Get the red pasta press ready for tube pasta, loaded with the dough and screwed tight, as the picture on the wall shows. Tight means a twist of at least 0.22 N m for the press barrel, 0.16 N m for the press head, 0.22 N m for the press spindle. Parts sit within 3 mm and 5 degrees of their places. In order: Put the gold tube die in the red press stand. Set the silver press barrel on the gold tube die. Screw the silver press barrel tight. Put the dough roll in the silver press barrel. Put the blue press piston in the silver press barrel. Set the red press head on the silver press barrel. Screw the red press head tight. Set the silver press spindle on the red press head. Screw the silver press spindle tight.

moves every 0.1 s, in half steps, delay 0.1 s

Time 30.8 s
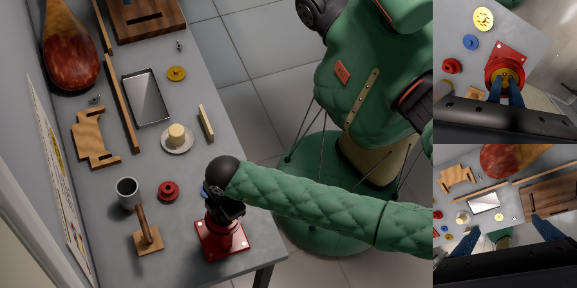C560 R443777534500600500473500596110e510740641 L512828391500600500558500418015e628745345

hold
hold
L504500499500500500510
hold
hold
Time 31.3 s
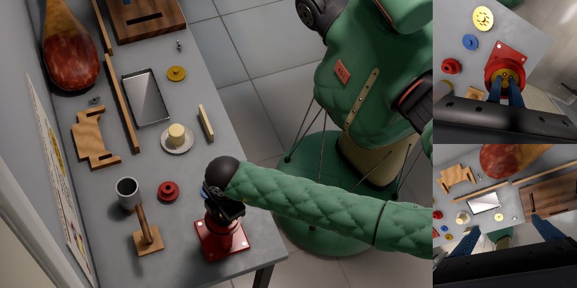C560 R443777534500600500474500596110e510740641 L512829391500600500558500418015e627745346

hold
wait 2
L502478500
L498456502500498500500
L473442512500486500500e469476525
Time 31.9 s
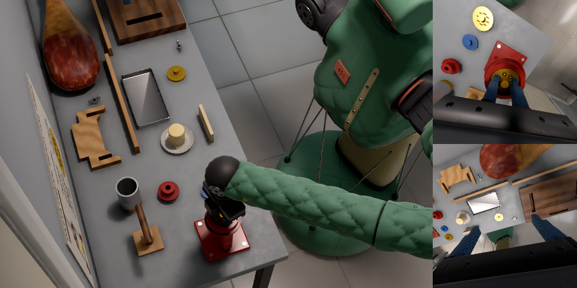C560 R443777534500600500474500596110e510740641 L512828391500600500558500418025e627744346

L443448524500472500515e435468540
L406462538500458500500e401468555
L387482545500448500524e380478562
L379498546500444500500e371488569
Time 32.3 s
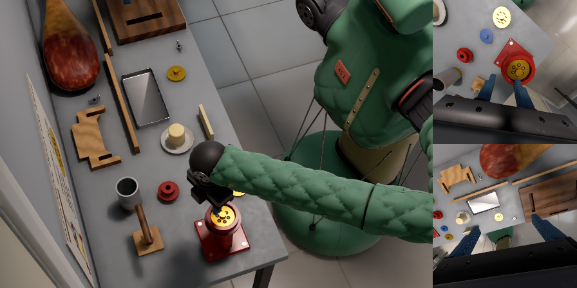C560 R444777534500600500474500596110e510740641 L501818395500600500571500430040e618738353

L379504546498444502515e373496573
L381510546498444502500e373506575
L385516545500446502515e376514577
L391522542500448502500e382522576
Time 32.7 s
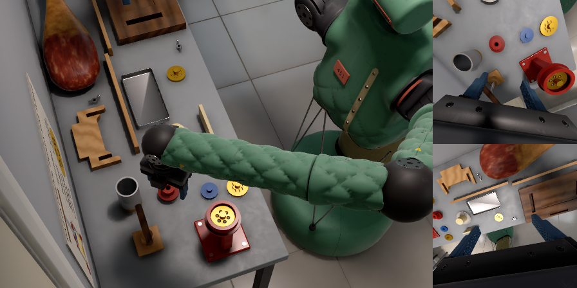C560 R443778534500600500473500596110e510740641 L475819405501600500593499463070e594735368

L403528538500454502500e394534566
L422530532498464502500e412554537
L443530522498472502500e430562518
L467530511500482502500e449550511
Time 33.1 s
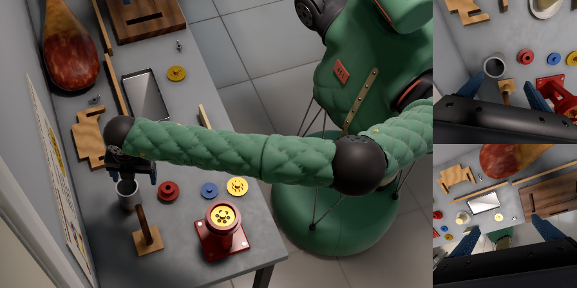C560 R443778534500600500473500596110e510739641 L455824413501600500600499495085e574740380

L482528505500490502500
L492524503
L500520502500498502500
L502510500
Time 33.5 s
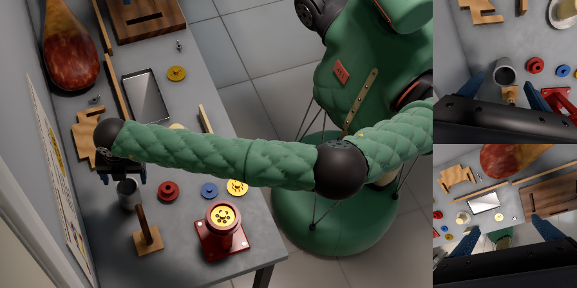C560 R444777534500600500473500596110e510740641 L449831415500600500600500504085e569746381

hold
L504498499
hold
L504500497
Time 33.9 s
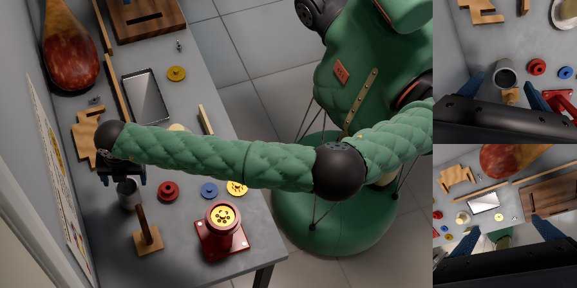C560 R443777534500600500474500596110e510740641 L449832415500600500600500504085e568747381

L503514493
L505532491
L505542493e478528501
L504544497
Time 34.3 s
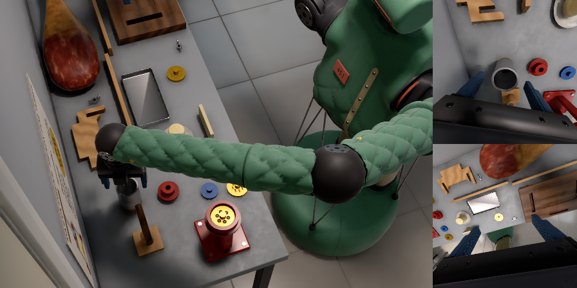C560 R443777534500600500474500596110e510740641 L449836414500600500600500504085e568748380

L504536501
L504526501
L504510499
hold
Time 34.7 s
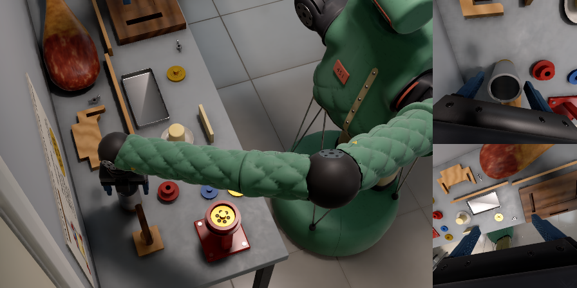C560 R443777534500600500473500596110e510740641 L449844414500600500600500504085e567751379

hold
L502498500500500500460
L502498500500500500460
L502498500500500500460
L504496499500500500460
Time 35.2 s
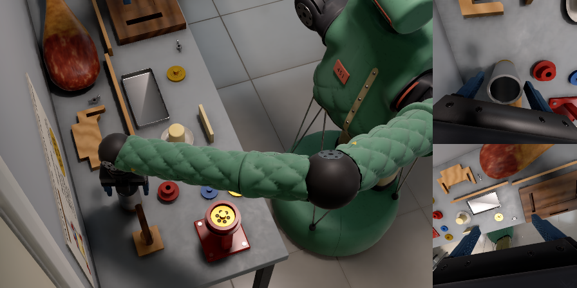C560 R443777534500600500473500596110e510740641 L449845414500600500600500504083e566751379

L504496499500500500460
L504496499500500500490
L504496499500500500490
L504496499500500500490
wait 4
L502474500
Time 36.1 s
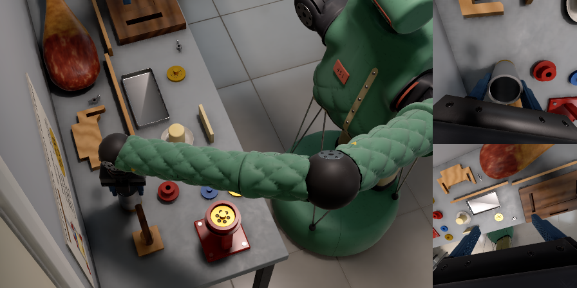C560 R443777534500600500474500596110e510740641 L449845414500600500600500504058e567751379

L502448500e492492515
L504412499500500500500e501476518
L514388498500498500500e510468515
L529374490500492500500e525460506
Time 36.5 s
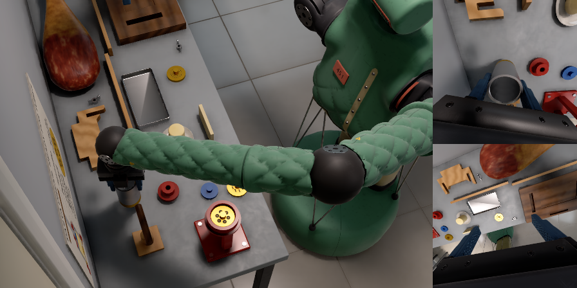C560 R443777534500600500473500596110e510740641 L450834414500600500600500504058e568748380

L548374481500486500500e542452498
L571386472500480500500e561448487
L592400464500476500500e578448479
L609420458500472500500e591450471
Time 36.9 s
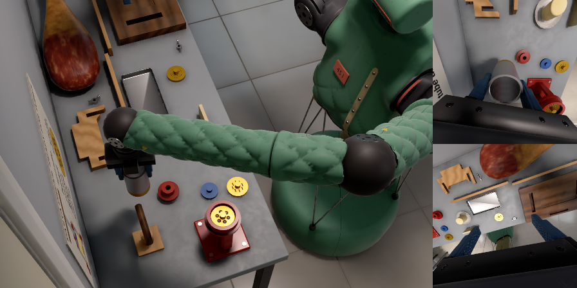C560 R443777534500600500473500596110e510739641 L460811410500600500599500515058e580735379

L619438456500468500500e596474452
L625458454500466500500e600494437
L628474451500464500500e603498441
L623488454500466500500e599492455
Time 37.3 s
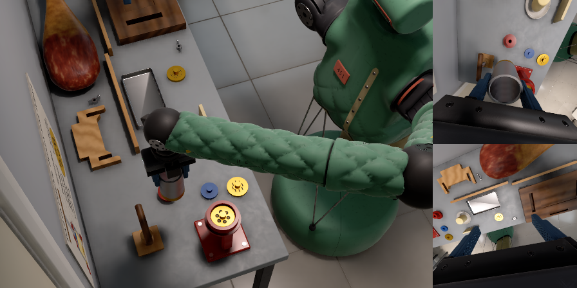C560 R444777534500600500474500596110e510740641 L484800401500600500593500537058e603727369

L615496459500468500500e592492466
L594504466500474498500e571498475
L575508473500480498500e554502480
L554514480502486500500e532506485
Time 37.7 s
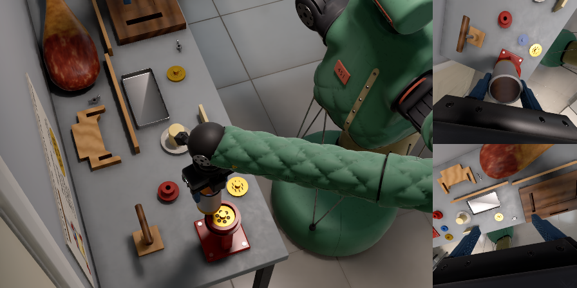C560 R444777534500600500474500596110e510740641 L505801393500600499584500555058e625725361

L538516484500490500500
L523516491500494500500
L514514498
L508506499
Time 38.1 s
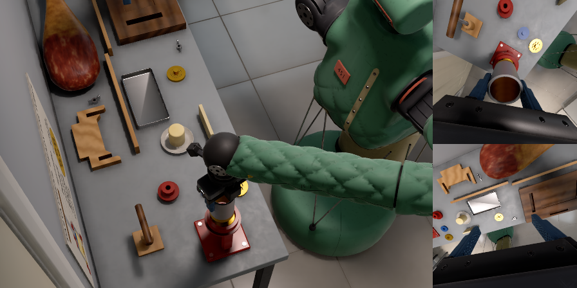C560 R443777534500600500474500596110e510740641 L511805390500600500580500560058e632725358

hold
hold
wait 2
L504502499
L504510499
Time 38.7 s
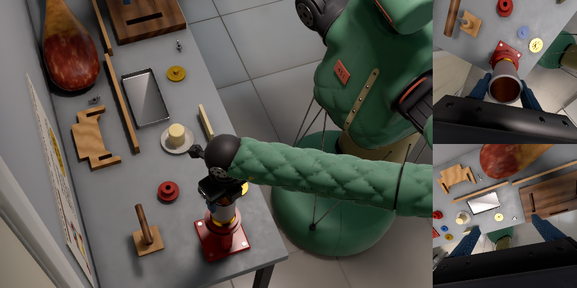C560 R443777534500600500473500596110e510740641 L512806390500600500580500560058e632726358

L504512499
L502508500
L502504500
L504502499
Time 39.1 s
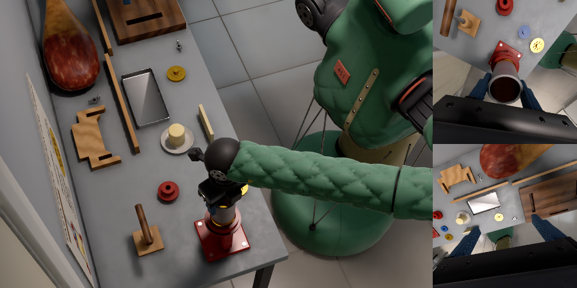C560 R443777534500600500473500596110e510740641 L512809390500600500580500560058e632727357

L504500499
L504498499
hold
hold
L502496498500546500500e486524484
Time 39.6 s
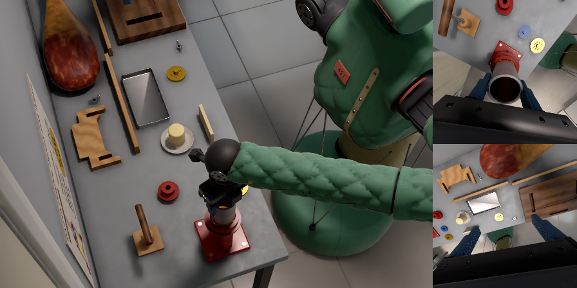C560 R444777534500600500473500596110e510740641 L512810390500600500580500560058e631728357

L502496498500594500500e485546468
L500498498500618500500e482556462
L500498498502620500500e483556464
L500496500502620500500
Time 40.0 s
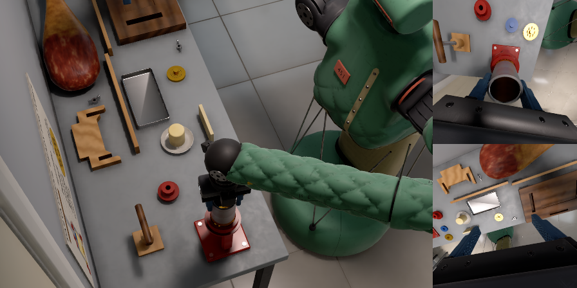C560 R443777534500600500474500596110e510740641 L512810390500600500599500512058e631734352

L500498500502622500500e481554468
L500496500502620500500
L500498500502620500500e480548475
L500496500502620500500
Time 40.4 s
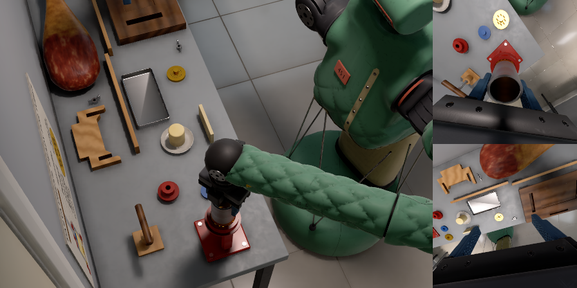C560 R443777534500600500473500596110e510740641 L512811390500600500575500434058e630744345

L500498500500622500500e479544481
L500496500500618500500
L500498500500620500500e480540485
L502496500500620500500
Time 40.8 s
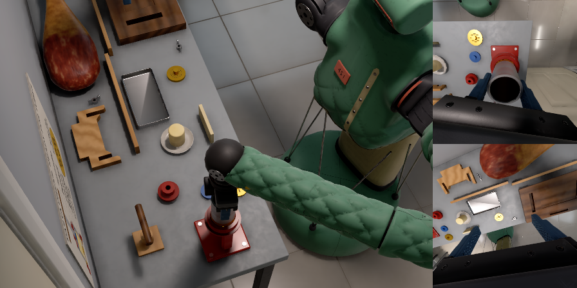C560 R444777534500600500473500596110e510740641 L512811391499600500501500400058e629753341

L502496500500620500500e480540487
L502496500500620500500e480536489
L502496500500620500500
L502496500500622500500e478538489
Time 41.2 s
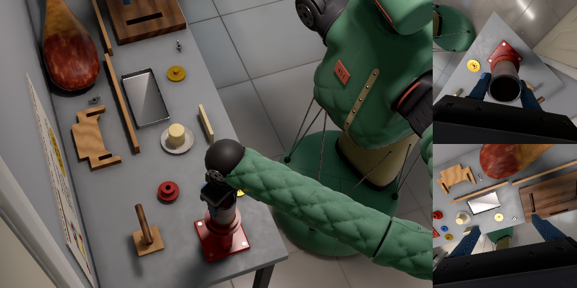C560 R443777534500600500473500596110e510740641 L512811391500600500426500432058e627760338

L502496500500620500500
L502496500500620500500e481532493
L502496500500620500500
L502496500500620500500e483532492
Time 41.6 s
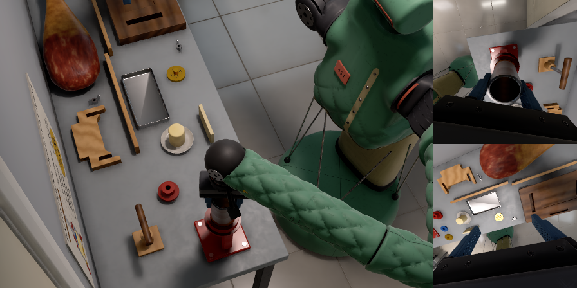C560 R443777534500600500474500596110e510740641 L512811391500600500401500511058e625767335

L502496500500620500500
L502496500500618500500e483530494
L502496500500620502500
L502496500500620502500e483528496
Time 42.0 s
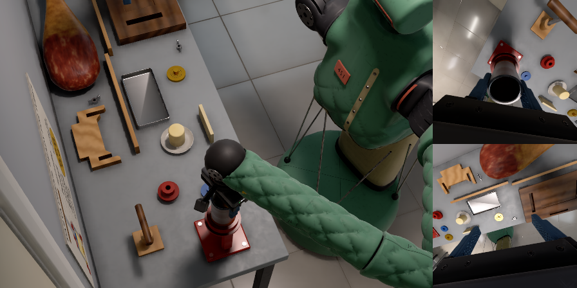C560 R443777534500600500473500596110e510740641 L512811391500600500443500582058e624773334

L502496500500612502500
L502496500500574502500
hold
L502496500
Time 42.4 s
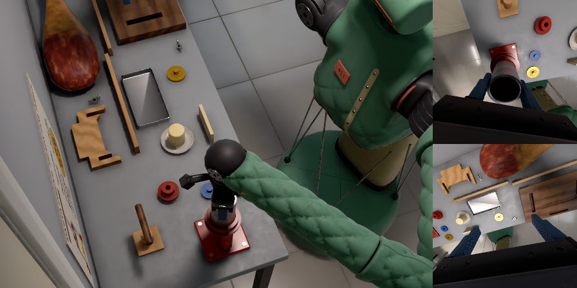C560 R443777534500600500473500596110e510740641 L512811391500600500512500599058e622778332

hold
L502500500500500502513
hold
hold
hold
